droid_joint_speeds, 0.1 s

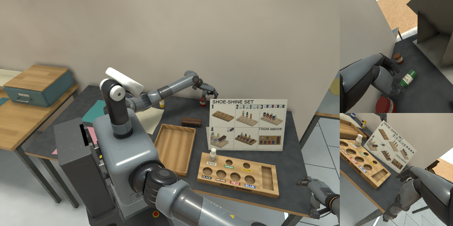R joints 67 83 -90 61 -19 63 87, 614 -415 175, 9 15 -98, 51 84 17, 96, tips 17 -13 122, 29 106 123, 6 107 125, -18 107 121. L joints 35 45 -11 74 67 -63 -13, 707 351 110, 7 -21 -98, -93 34 -14, 41, tips 17 -17 124, 26 -74 125, 6 -76 125, -13 -41 66. Torso joints 635. Base. Camera -25 -545 994, 33 68 -66, 89 -46 -3

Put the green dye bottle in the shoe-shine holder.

[0.00, 0.00, 0.00, 0.00, 0.00, 0.00, 0.00, 0.00, 0.000, 0.000, 0.000, 0.000, 0.000, 0.000, 0.000, 0.000, 0.000, 0.000, 0.000, 0.000, 0.11, -0.08, 0.03, -0.27, 0.07, -0.01, 0.16, 0.40, 0.000, 0.000, 0.000, 0.000, 0.000, 0.000, 0.000, 0.000, 0.000, 0.000, 0.000, 0.000, 0.000, 0.000, 0.000, 0.00]
